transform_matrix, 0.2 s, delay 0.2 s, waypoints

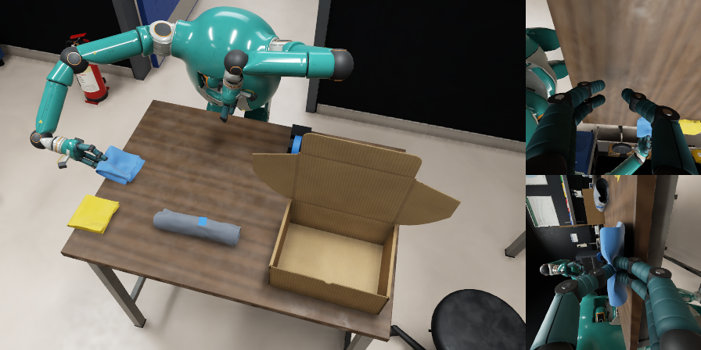R 568 -288 34, 2 99 -15, -1 -14 -99, 0, tips 0 -6 142, 12 8 144, -12 9 144. L 377 106 173, -4 -20 -98, 100 -1 -4, 23, tips 0 21 146, 12 -20 147, -12 -19 147. Base. Camera 1321 470 1184, -58 -15 -80, -25 97 1
right matrix: 1.000 -0.005 0.023 0.568 -0.023 -0.145 0.989 -0.288 -0.002 -0.989 -0.145 0.034; gripper: 0.000; thumb: 0.000 -0.006 0.142; index: 0.012 0.008 0.144; middle: -0.012 0.009 0.144
left matrix: 0.004 0.999 -0.040 0.377 0.980 -0.012 -0.199 0.106 -0.199 -0.039 -0.979 0.173; gripper: 0.023; thumb: 0.000 0.021 0.146; index: 0.012 -0.020 0.147; middle: -0.012 -0.019 0.147
base: 0.000 0.000 0.000

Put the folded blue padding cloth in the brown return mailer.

right matrix: 0.999 -0.016 0.037 0.567 -0.041 -0.339 0.940 -0.285 -0.003 -0.941 -0.339 0.064; thumb: 0.000 0.010 0.132; index: 0.012 -0.005 0.138; middle: -0.012 -0.005 0.138
left matrix: 0.004 1.000 -0.028 0.377 0.980 -0.010 -0.200 0.106 -0.200 -0.027 -0.979 0.174; gripper: 0.024; middle: -0.012 -0.019 0.146
